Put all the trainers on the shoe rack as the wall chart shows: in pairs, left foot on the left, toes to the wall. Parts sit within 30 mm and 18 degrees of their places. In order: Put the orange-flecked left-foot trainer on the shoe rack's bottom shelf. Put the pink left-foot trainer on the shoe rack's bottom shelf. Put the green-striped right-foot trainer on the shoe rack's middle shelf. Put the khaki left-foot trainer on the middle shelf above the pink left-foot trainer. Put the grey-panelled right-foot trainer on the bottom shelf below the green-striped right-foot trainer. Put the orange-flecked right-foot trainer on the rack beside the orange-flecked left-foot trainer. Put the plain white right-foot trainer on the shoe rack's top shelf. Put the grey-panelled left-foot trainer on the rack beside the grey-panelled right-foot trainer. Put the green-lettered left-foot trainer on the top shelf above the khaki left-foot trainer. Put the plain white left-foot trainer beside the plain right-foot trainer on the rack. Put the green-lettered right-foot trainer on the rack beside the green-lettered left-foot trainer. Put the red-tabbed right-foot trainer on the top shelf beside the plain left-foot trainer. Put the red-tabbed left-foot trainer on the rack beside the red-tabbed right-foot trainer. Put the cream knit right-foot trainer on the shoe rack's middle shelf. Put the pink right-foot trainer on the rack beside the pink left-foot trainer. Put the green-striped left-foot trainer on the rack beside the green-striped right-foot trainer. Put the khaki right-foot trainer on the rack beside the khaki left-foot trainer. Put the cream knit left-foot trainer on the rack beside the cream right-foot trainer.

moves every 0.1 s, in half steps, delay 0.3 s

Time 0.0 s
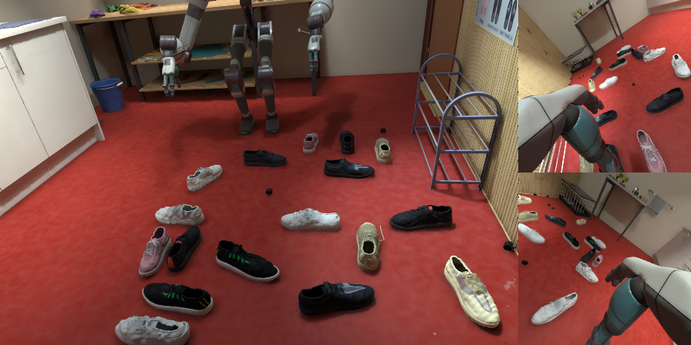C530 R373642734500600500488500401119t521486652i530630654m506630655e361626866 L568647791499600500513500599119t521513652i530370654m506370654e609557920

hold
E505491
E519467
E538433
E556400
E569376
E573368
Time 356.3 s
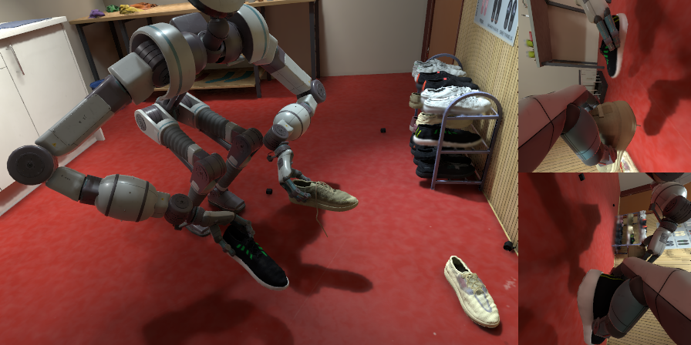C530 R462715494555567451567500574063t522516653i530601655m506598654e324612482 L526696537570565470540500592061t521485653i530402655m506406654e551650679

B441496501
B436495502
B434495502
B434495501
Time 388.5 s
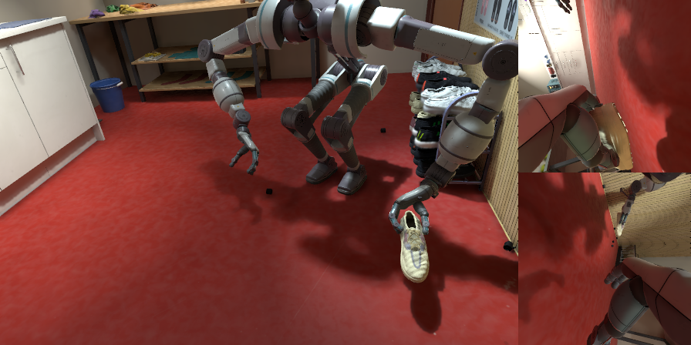C530 R460715630451567444575500434108t521493653i530622655m505622654e428602753 L612725510476547415596500473066t521494654i531406654m506410654e688590538

L407484558500522500500e494520500
L407482558499522501500
L406482560499522501500
L409484563500522500500
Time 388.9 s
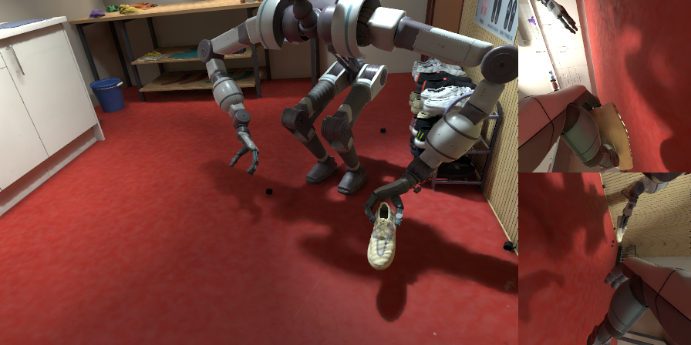C530 R460715630451567444575500434108t521493653i530622655m505622654e428602753 L594722520466547419592500461066t521494654i531406654m506410654e687592539

L409484563501522501500
L410482564501522501500
L416482562500522500500
L422484556500520500500
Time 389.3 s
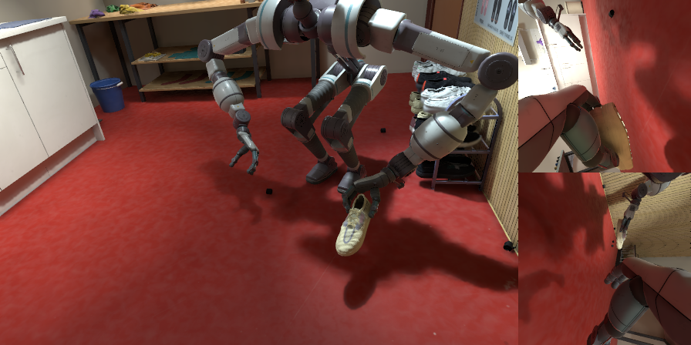C530 R460715630451567444575500434108t521493653i530622655m505622654e428602753 L574719533454547425585499448066t521494654i531406654m506410654e686598540

L439488543500514500500
L461492529500510500500
L482496513
L496498504
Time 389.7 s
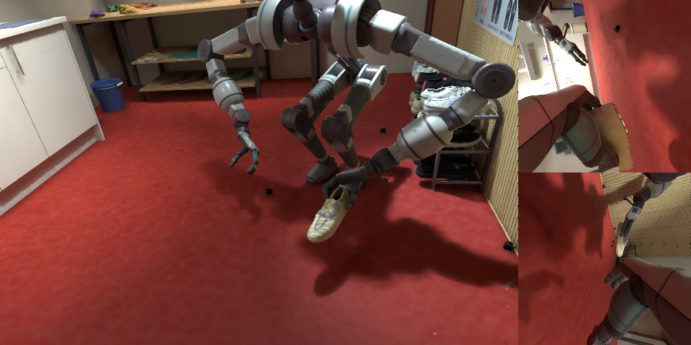C530 R460715630451567444575500434108t521493653i530622655m505622654e428602753 L556715546444547432577500436066t521494654i531406654m506410654e685607543

hold
hold
hold
B499498502
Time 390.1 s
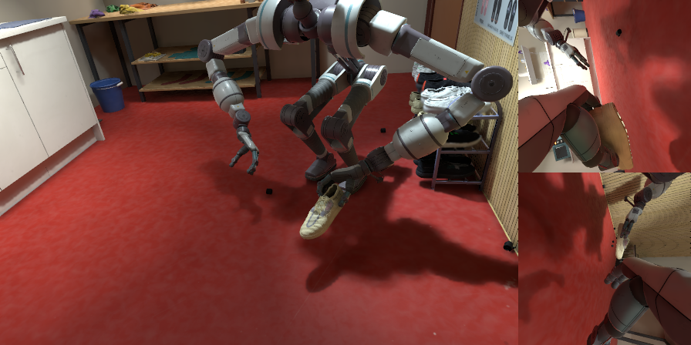C530 R460715630451567444575500434108t521493653i530622655m505622654e428602753 L552715549442547434575500434066t521494654i531406654m506410654e684610544

L500500500499500501500 B498494505
B497490510
B496486514
B495482518
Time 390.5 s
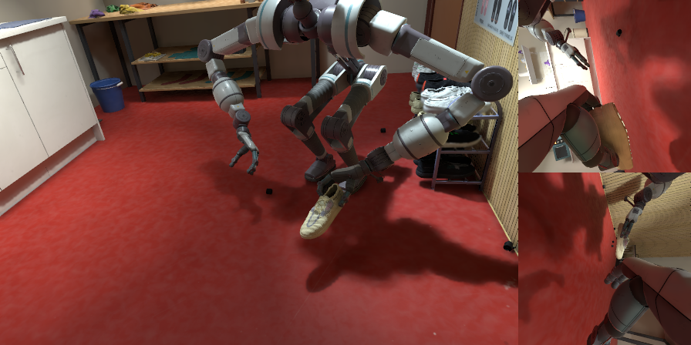C530 R460715630451567444575500434108t521493653i530622655m505622654e428602753 L553715549442548434575500434066t521494654i531406654m506410654e684610544

B494478521
B493474524
B493471527
B492469530
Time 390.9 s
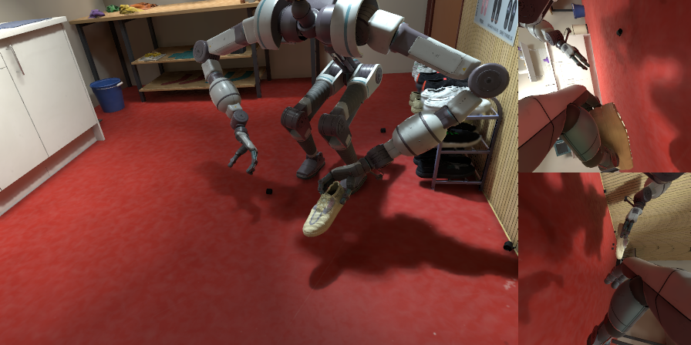C530 R458715630453567442578500437108t521493653i530622655m505622654e422602752 L555715554445547431578500437066t521494654i531406654m506410654e686610553

B491467532
B491465534
L500498500 B490462536
B490461537
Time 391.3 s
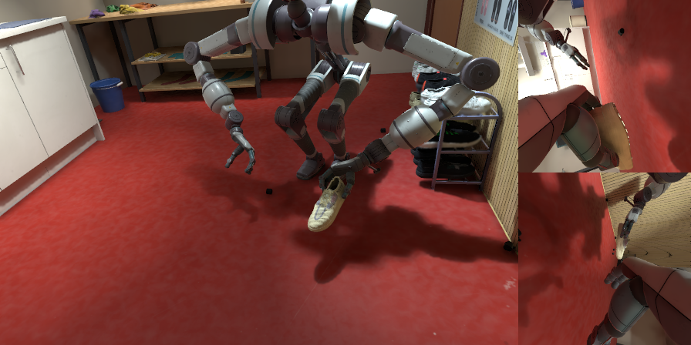C530 R455715630458567438583500444108t521493653i530622655m505622654e409602749 L558715562450547427583500444066t521494654i531406654m506410654e689610572

B490460538
B490460539
B490460539
B490461538
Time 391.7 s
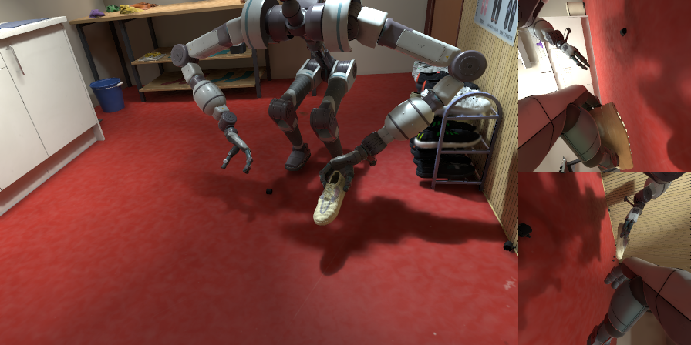C530 R451715631465567434588500453108t521493653i530622655m505622654e394602744 L560715574458547422588500453066t521494654i531406654m506410654e690610596

B490462536
B491464535
B491465533
B491467532
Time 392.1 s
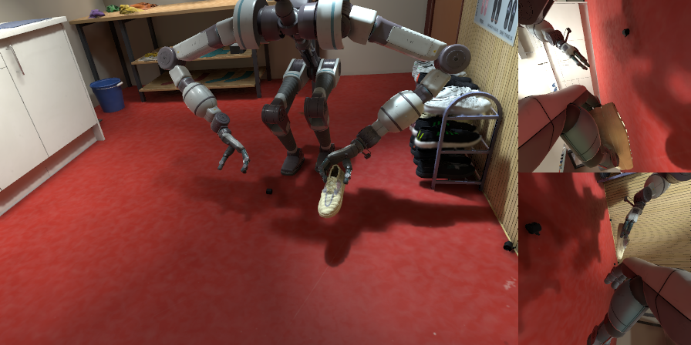C530 R447715630473567431593500463108t521493653i530622655m505622654e377602736 L562715586468547418593500463066t521494654i531406654m506410654e688610623

B492470529
B493473526
B494477522
B495480519
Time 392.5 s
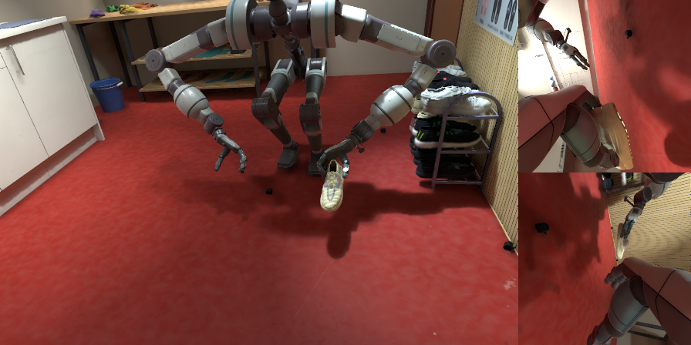C530 R444715629480567429596500472108t521493653i530622655m505622654e363602728 L562715597476547415596500472066t521494654i531406654m506410654e684610646

B495484516
B496488512
B498492508
hold
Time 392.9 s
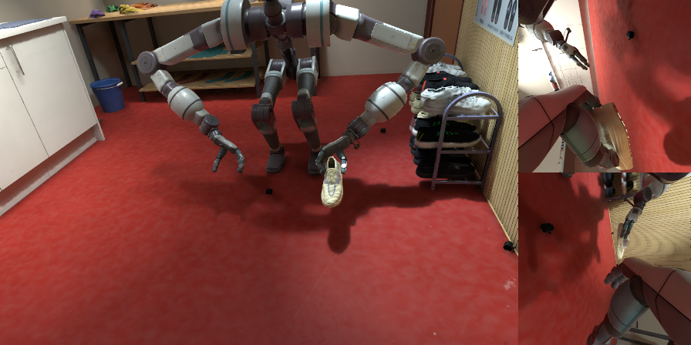C530 R442715629484567427598500478108t521493653i530622655m505622654e354602722 L562715603481547414598500479066t521494654i531406654m506410654e680610662

B498498504
B494498510
B489495520
Lt499475499m501507498 B484492530
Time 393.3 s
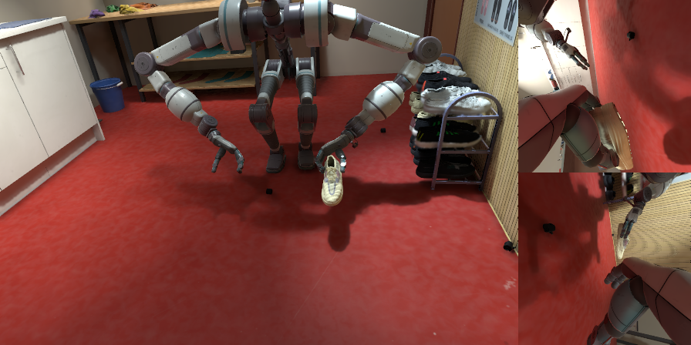C530 R441715628486567427598500480108t521493653i530622655m505622654e351602719 L562715605483547413598500481066t521494654i531406654m506410654e678610668

B480490539
B476488547
B472486555
B468483562
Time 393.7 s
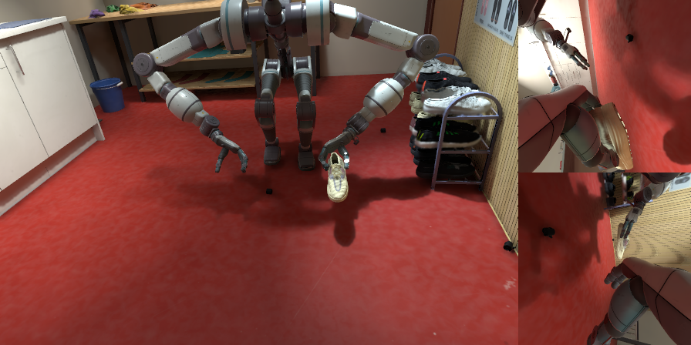C530 R447715629490567426599500487108t521493653i530622655m505622654e351602715 L569715614489547413599500487066t521494654i531406654m506410654e680610680

B465482568
B462480573
B460479578
B459478581
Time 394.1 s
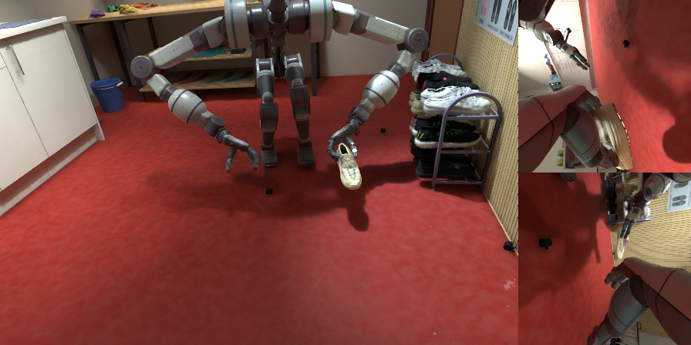C530 R461715630503567426600500504108t521493653i530622655m505622654e352602700 L584715636503547412600500504066t520494654i531406654m506410654e683610717

B458477583
B458477584
B458477584
B458478582
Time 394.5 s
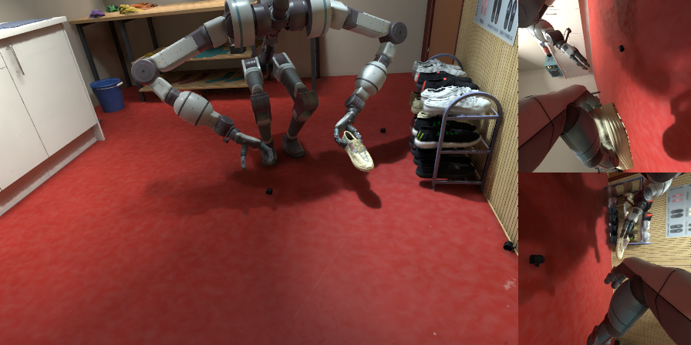C530 R479715637520567428596500526108t521493653i530622655m505622654e357602680 L598715670523547415596500526066t520494654i531406654m506410654e676610771

B459479579
B461480576
B464481572
Lt501475499i498516497 B467482566
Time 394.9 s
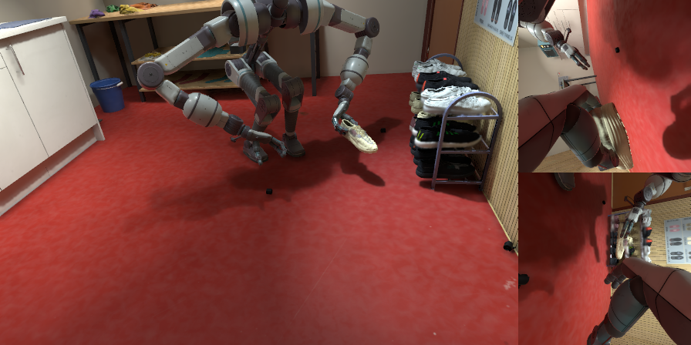C530 R497715648536567435587500549108t521493653i530622655m505622654e368602660 L604715709543547423587500549066t520494654i531406654m506410654e655610826

B470484559
B474487551
B478489543
B482491535
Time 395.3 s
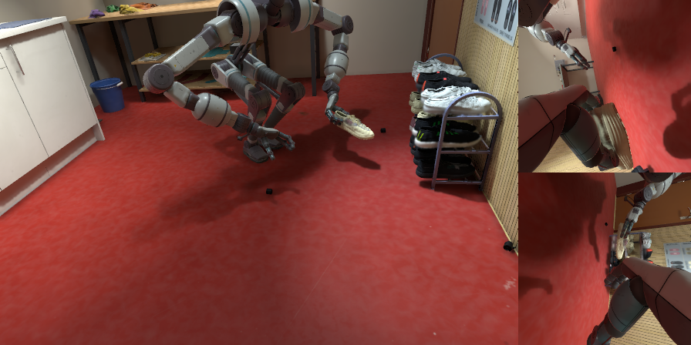C530 R510715661550567445574500567108t521493653i530622655m505622654e384602643 L600715745559547435574500567066t521494654i530406654m506410654e619610876

B486494526
B491496516
hold
hold
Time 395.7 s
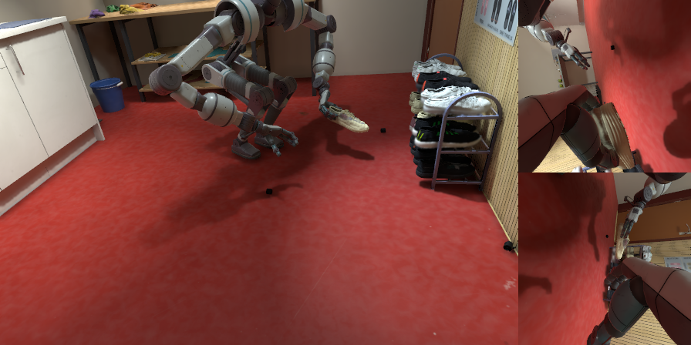C530 R515715668555567450567500574108t521493653i530622655m505622654e391602638 L596715761566547441567500574066t521494654i530406654m506410654e604610891

hold
hold
hold
hold
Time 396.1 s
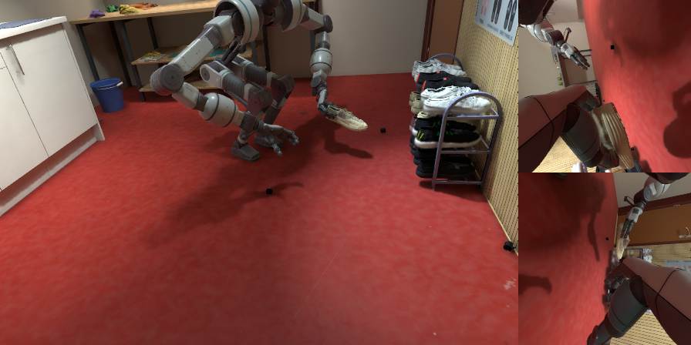C530 R516715670556567451566500576108t521493653i530622655m505622654e393602636 L596715763567547442565500576066t521494654i530406654m506410654e599610895

L512494492499496498500
L528486481496490495500
L549476465493480492500
L567468452492472488500
L579462445492466488500
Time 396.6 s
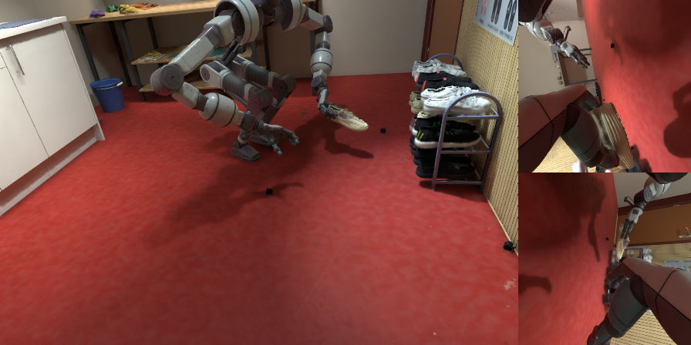C530 R516715670556567451566500576108t521493653i530622655m505622654e393602636 L597714762568546443564500577066t521494654i530406654m506410654e599610895

L585460442491464487500e485560473
L587458445493464485500
L589458447494464484500
L588464452495468485500
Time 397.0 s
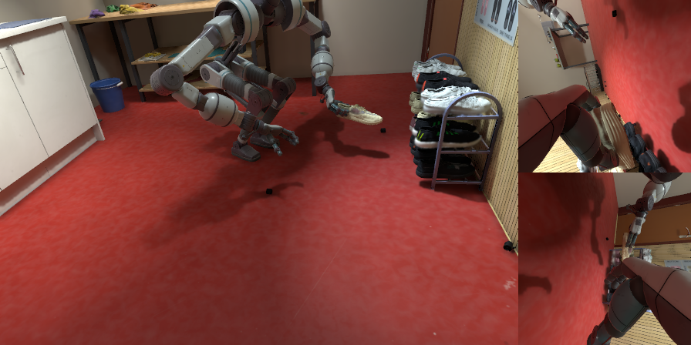C530 R516715670556567451566500576108t521493653i530622655m505622654e393602636 L613707753581539457547500588066t521494654i530406654m506410654e595619893

L590472457495476488500e502552456
L595482466496484493500e517530461
L598490473499492496500
L601498476
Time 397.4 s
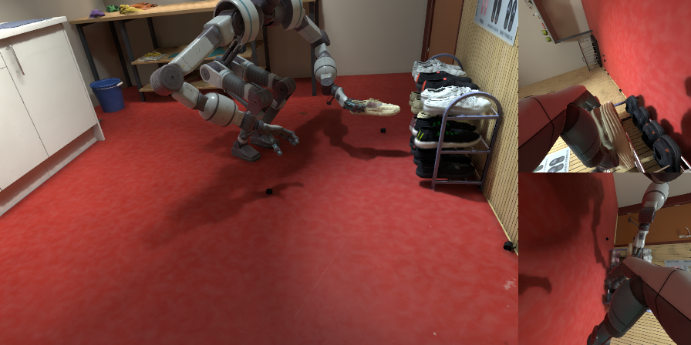C530 R516715670556567451566500576108t521493653i530622655m505622654e393602636 L632699743593529476525500597066t521494654i530406654m506410654e592632885

L604500479
L602502480e532500470
L599502480e533500468
L601500479
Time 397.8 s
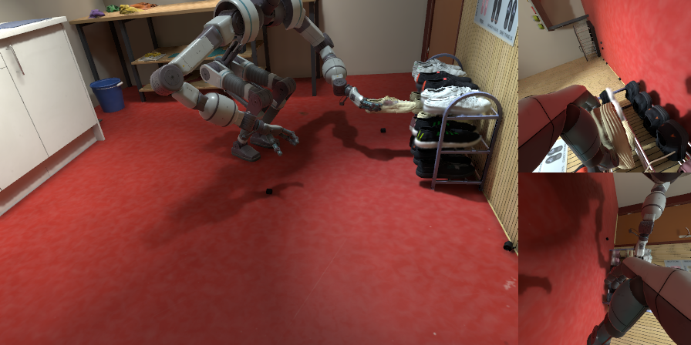C530 R516715670556567451566500576108t521493653i530622655m505622654e393602636 L653698737595526481520501598066t521494654i530406654m506410654e597636878

L601502479
L601500479
L598500481
L591500482e526506459
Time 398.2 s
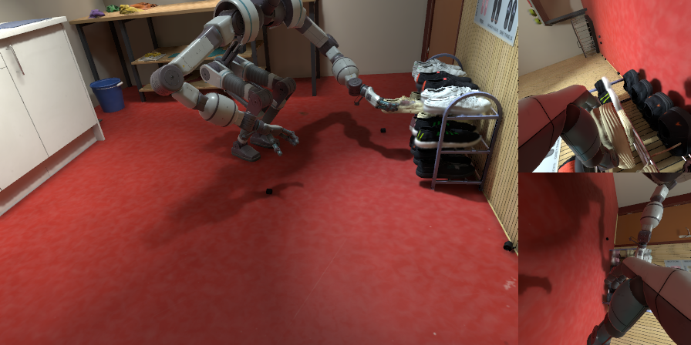C530 R516715670556567451566500576108t521493653i530622655m505622654e393602636 L677699732595526481520501598066t521494654i530406654m506410654e604638869

L583500483t500475499m500507499
L573496484500500500500
L565500486500500503500
L555508490500500503500
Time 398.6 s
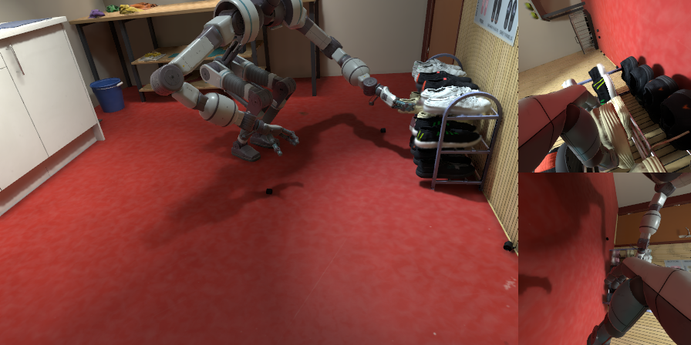C530 R516715670556567451566500576108t521493653i530622655m505622654e393602636 L697699728595526481520501598066t521494654i530406654m506410654e609640861

L546520492501500504500t500481499i500512498m500505498
L532532491t500494500i500504499m500502499
L524536495t500501500i500499500m500499500
L513536497
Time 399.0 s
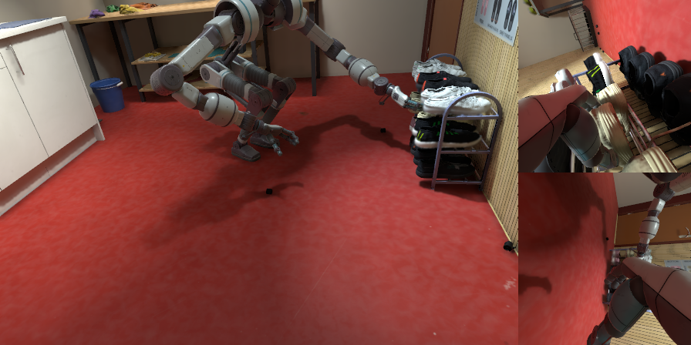C530 R516715670556567451566500576108t521493653i530622655m505622654e393602636 L708701726594528481520501598066t521494654i529406654m506410655e611642855

L508530501501500502500m500499500
L506518500t501500500i499500500m500499500
L506508500t501503500i500497500m500497500
Lt501506500i500491500m500492500
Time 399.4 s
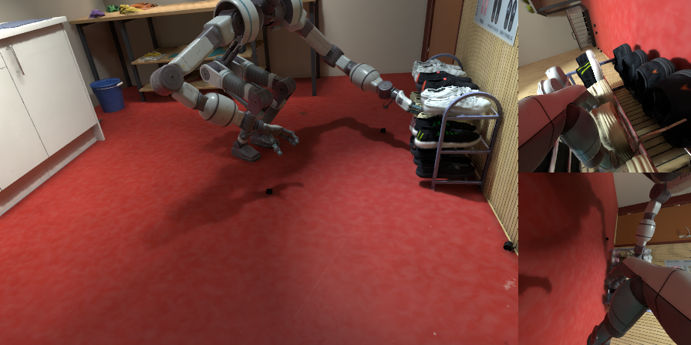C530 R516715670556567451566500576108t521493653i530622655m505622654e392602636 L713708724594529481520501598070t521496653i530404654m506409655e607649848

Lt502510500i501482500m500486500
L499502498t502511499i501480499m500483499
Lt501509499i501483499m500486499
Li501493499
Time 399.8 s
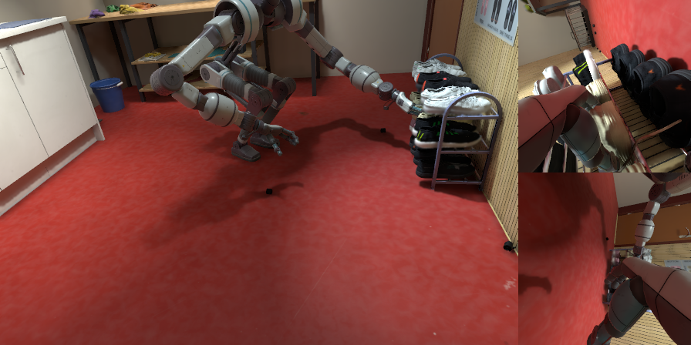C530 R516715670556567451566500576108t521493653i530622655m505622654e393602636 L714710725594530481520500598079t521500653i529398654m506404655e606652846

Li501498500
Lt500501500i501501500
Lt500499500i500502500
Lt499498500i500503500
